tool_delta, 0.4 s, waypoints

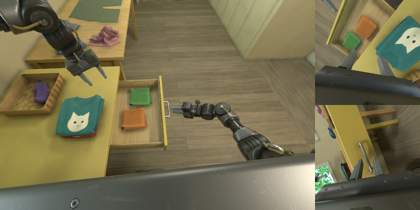R 103 734 436, -85 42 32, 39 91 -14, 28. L -270 443 421, 21 98 2, -88 20 -43, 61. Base. Head -6 57. Camera 1455, 0 84 54, 100 0 0

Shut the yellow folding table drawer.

R489499527500500500500 L500500500 B500500500 E501500
